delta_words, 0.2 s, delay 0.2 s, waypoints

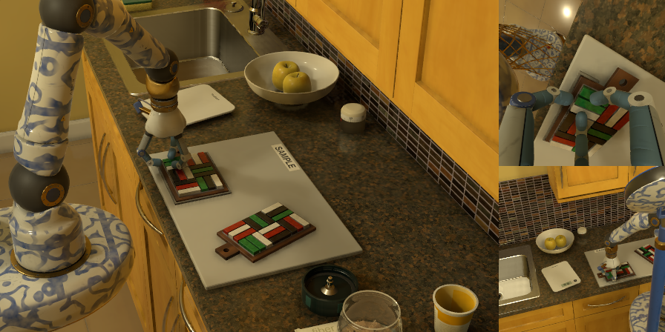R -191 1027 1598, 0 100 0, 95 0 30, 28, tips 0 -22 132, 19 11 133, -19 11 132. Base. Camera 1056, 0 54 84, 100 1 0

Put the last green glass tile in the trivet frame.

R right 8 up 43 near 26 ccw 1 close 1t500500500i500500500m500500500 B500500500
